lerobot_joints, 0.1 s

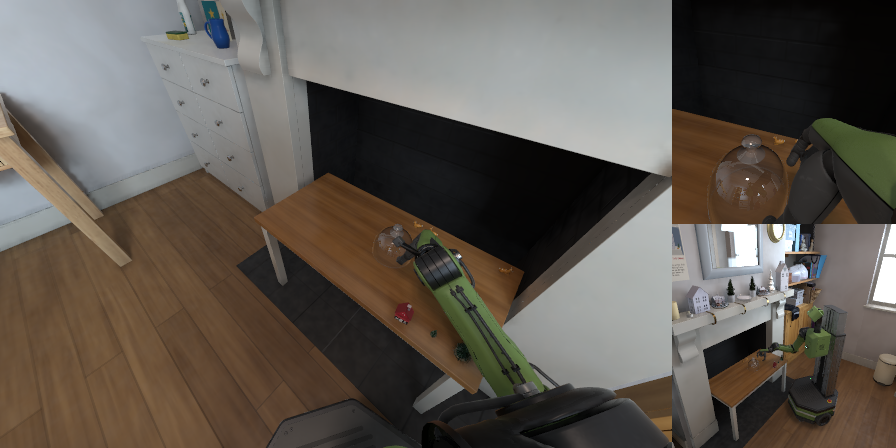R joints -1 33 127 -82 79, 496 -324 98, 46 14 -87, 54 -83 15, 41, tips 15 7 120, 15 82 116, 6 43 74, -10 40 66. Torso joints 339. Base. Head -14 45. Camera 129 -20 627, 69 -17 -70, -25 -97 0
{"j1.pos": -1.3, "j2.pos": 33.0, "j3.pos": 127.4, "j4.pos": -82.4, "j5.pos": 79.0, "grip.pos": 42, "thumb_x.pos": 15.3, "thumb_y.pos": 6.9, "thumb_z.pos": 120.2, "index_x.pos": 15.1, "index_y.pos": 81.6, "index_z.pos": 115.7, "middle_x.pos": 6.0, "middle_y.pos": 43.5, "middle_z.pos": 74.4, "ring_x.pos": -9.8, "ring_y.pos": 40.4, "ring_z.pos": 65.6, "t1.pos": 339.0, "forward.pos": 0.0, "left.pos": 0.0, "turn_left.pos": 0.0, "pan.pos": -14.3, "tilt.pos": 44.8}

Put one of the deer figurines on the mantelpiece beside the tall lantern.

{"j1.pos": 5.2, "j2.pos": 34.6, "j3.pos": 118.4, "j4.pos": -84.9, "j5.pos": 72.1, "grip.pos": 27, "thumb_x.pos": 16.3, "thumb_y.pos": 18.7, "thumb_z.pos": 106.3, "index_x.pos": 16.7, "index_y.pos": 71.8, "index_z.pos": 107.2, "middle_x.pos": 6.6, "middle_y.pos": 43.3, "middle_z.pos": 74.8, "ring_x.pos": -9.8, "ring_y.pos": 40.4, "ring_z.pos": 65.7, "t1.pos": 339.0, "forward.pos": 0.1, "left.pos": 0.0, "turn_left.pos": 0.0, "pan.pos": -14.2, "tilt.pos": 44.7}
